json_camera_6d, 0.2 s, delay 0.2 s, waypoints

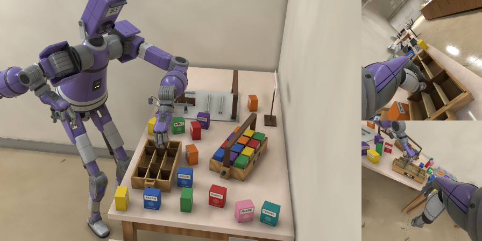R -473 5 1585, 0 85 53, 93 19 -32, 74, tips 15 2 124, 24 91 125, 6 91 125, -10 40 66. L -85 104 1693, 6 90 43, 25 -43 87, 0, tips 16 -43 123, 22 -57 125, 4 -56 126, -10 -40 67. Base. Camera 1064, 0 -85 -53
{"right": {"position": [-0.473, 0.005, 1.585], "rotation": [0.371, -0.491, 0.788, 0.929, 0.194, -0.316], "gripper": 0.074, "thumb": [0.015, 0.002, 0.124], "index": [0.024, 0.091, 0.125], "middle": [0.006, 0.091, 0.125], "ring": [-0.010, 0.040, 0.066]}, "left": {"position": [-0.085, 0.104, 1.693], "rotation": [-0.966, -0.051, 0.252, 0.249, -0.428, 0.869], "gripper": 0.000, "thumb": [0.016, -0.043, 0.123], "index": [0.022, -0.057, 0.125], "middle": [0.004, -0.056, 0.126], "ring": [-0.010, -0.040, 0.067]}, "base": [0.000, 0.000, 0.000]}

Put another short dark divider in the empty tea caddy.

{"right": {"position": [-0.472, 0.005, 1.584], "rotation": [0.372, -0.497, 0.784, 0.928, 0.194, -0.318], "gripper": 0.073, "thumb": [0.015, 0.003, 0.124], "index": [0.024, 0.091, 0.125], "middle": [0.006, 0.091, 0.125], "ring": [-0.010, 0.040, 0.066]}, "left": {"position": [-0.086, 0.104, 1.693], "rotation": [-0.966, -0.051, 0.252, 0.249, -0.428, 0.869], "gripper": 0.009, "thumb": [0.015, -0.037, 0.123], "index": [0.022, -0.063, 0.125], "middle": [0.004, -0.062, 0.127], "ring": [-0.010, -0.040, 0.067]}, "base": [0.000, 0.000, 0.000]}
